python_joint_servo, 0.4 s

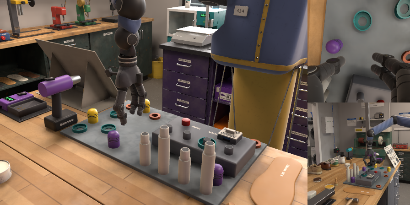R joints 109 31 -120 103 -67 11 -31, 766 -164 983, -1 0 -100, -98 -19 1, 60, tips 0 -42 176, 15 40 178, -15 40 178. Torso joints 756. Base. Camera 1459 473 1428, -73 -56 -39, -61 79 0
arm.servo_j([1.895, 0.544, -2.100, 1.798, -1.166, 0.195, -0.545])
arm.gripper.move(0.060)
arm.move_thumb(0.000, -0.042, 0.176)
arm.move_index(0.015, 0.040, 0.178)
arm.move_middle(-0.015, 0.040, 0.178)
torso.move(0.756)
base.move(0.000, 0.000, 0.000)

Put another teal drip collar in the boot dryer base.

arm.servo_j([1.885, 0.654, -2.150, 1.770, -1.153, 0.164, -0.520])
arm.gripper.move(0.061)
arm.move_thumb(0.000, -0.042, 0.177)
arm.move_index(0.015, 0.041, 0.178)
arm.move_middle(-0.015, 0.041, 0.178)
